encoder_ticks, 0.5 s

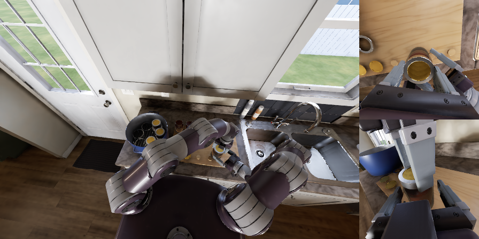R joints 48 74 24 100 -87 -75 -19, 384 -225 115, 69 68 -26, 70 -71 -1, 91. L joints -50 59 18 56 0 47 -152, 396 -214 158, 0 0 -100, -38 -93 0, 70. Torso joints 943. Base. Camera 19 5 903, 62 8 -78, 12 -99 0
2590,2895,2321,3191,1057,1192,1830,91,1476,2716,2257,2682,2045,2583,320,70,943,0,0,2048

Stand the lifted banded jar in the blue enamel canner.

2589,2895,2318,3188,1048,1194,1834,94,1490,2693,2259,2696,2043,2588,302,50,943,0,0,2048
